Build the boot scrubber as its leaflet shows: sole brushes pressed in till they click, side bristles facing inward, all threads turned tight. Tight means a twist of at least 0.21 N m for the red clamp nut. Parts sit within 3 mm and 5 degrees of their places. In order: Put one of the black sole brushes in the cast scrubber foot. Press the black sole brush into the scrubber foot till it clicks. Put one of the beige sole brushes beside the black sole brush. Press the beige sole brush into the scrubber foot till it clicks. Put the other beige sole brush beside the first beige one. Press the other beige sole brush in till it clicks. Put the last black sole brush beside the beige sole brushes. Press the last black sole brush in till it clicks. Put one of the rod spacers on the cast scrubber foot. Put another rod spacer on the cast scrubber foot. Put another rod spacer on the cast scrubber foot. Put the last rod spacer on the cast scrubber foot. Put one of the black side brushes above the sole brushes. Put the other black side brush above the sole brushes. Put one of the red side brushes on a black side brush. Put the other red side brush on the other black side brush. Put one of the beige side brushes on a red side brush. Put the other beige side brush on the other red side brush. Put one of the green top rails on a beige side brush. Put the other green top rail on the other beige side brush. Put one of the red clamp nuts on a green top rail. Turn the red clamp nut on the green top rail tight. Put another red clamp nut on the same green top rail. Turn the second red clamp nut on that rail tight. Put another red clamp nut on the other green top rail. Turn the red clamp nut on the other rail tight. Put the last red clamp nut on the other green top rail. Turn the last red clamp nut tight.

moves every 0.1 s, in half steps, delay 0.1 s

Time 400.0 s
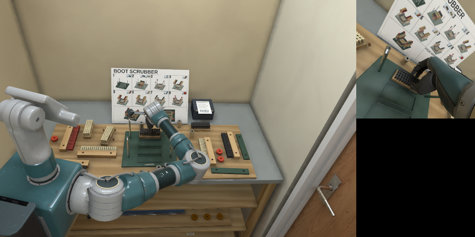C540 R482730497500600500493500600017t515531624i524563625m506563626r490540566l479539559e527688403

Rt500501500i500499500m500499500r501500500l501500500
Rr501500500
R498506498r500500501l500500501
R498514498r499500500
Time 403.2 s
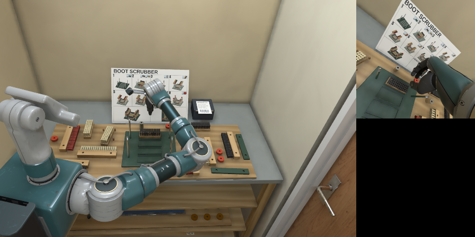C540 R481702497500600500493500600013t515533624i524561626m506561626r490540566l478539560e527676406

R498498498
hold
B500499503
B499497513
B497494528
B495490543
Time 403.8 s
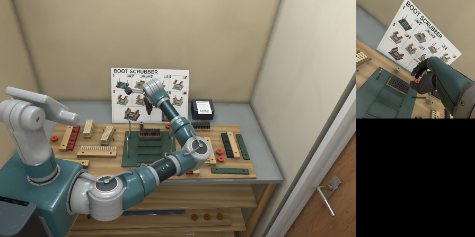C540 R479702498500600500491500600013t515533624i524561626m506561626r490540566l478539560e527676407

B494487556
B494484566
B493483574
B493482578
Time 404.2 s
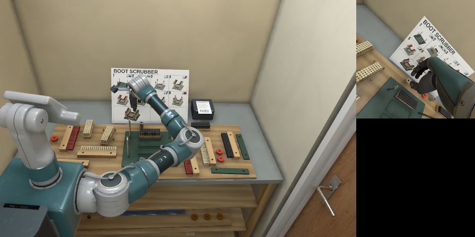C540 R458702503500600500475500597013t515533624i524561626m506561626r490540566l478539560e521676420

B493482580
B493482578
B493483572
B494485564
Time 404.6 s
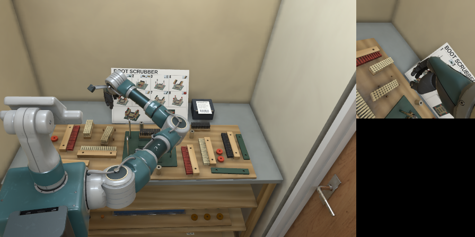C540 R429702504500600500454500589013t515533624i524561626m506561626r490540566l478539560e509676437

B495488553
B496491541
B497494526
B499497512
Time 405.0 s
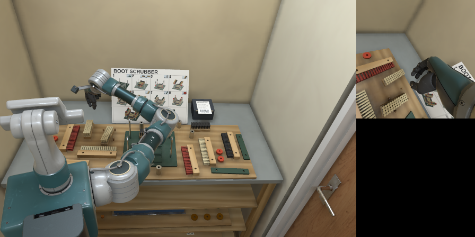C540 R411702501500600500442500581013t515533624i524561626m506561626r490540566l478539560e498676447

hold
hold
hold
hold
